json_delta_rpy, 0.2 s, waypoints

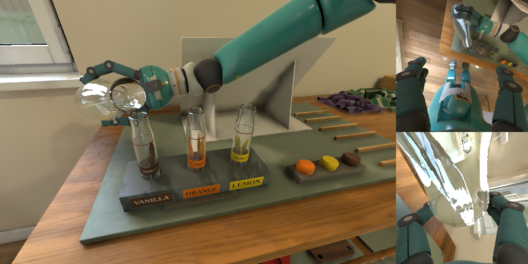R 558 -4 168, 23 96 -15, 28 8 96, 70, tips 0 -47 145, 12 39 146, -12 41 147. L 440 -22 428, 1 0 -100, 0 -100 0, 126, tips 0 75 145, 12 -74 147, -12 -74 147. Base. Head -27 31. Camera 189 -41 278, 76 -39 -52, -45 -89 0

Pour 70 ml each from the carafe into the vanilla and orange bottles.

{"right": {"position": {"x": 0.0, "y": 0.0, "z": 4.2}, "rotation": {"roll": 0.7, "pitch": -0.9, "yaw": 0.0}, "grip": 0.44, "thumb": {"thumb_x": 0.0, "thumb_y": 32.1, "thumb_z": -5.9}, "index": {"index_x": 0.0, "index_y": -22.8, "index_z": -4.1}, "middle": {"middle_x": 0.0, "middle_y": -25.4, "middle_z": -4.4}}, "left": {"position": {"x": -0.2, "y": 0.1, "z": 0.0}}}
